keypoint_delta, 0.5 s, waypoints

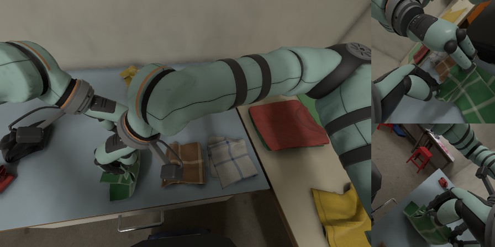R -118 315 107, -2 100 0, -99 -2 -15, 0, tips 11 38 102, 20 45 104, 4 47 104. L -131 316 189, 2 100 1, -99 2 -14, 0, tips 14 -37 103, 17 -48 106, 5 -45 104. Base. Head -5 38. Camera 565, 2 82 57, 100 -3 0

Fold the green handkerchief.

R475448502500499500500499500t505522487i497484491m500491496 L475448503500500500500500499t503473485i499522490m500508496 B500500500
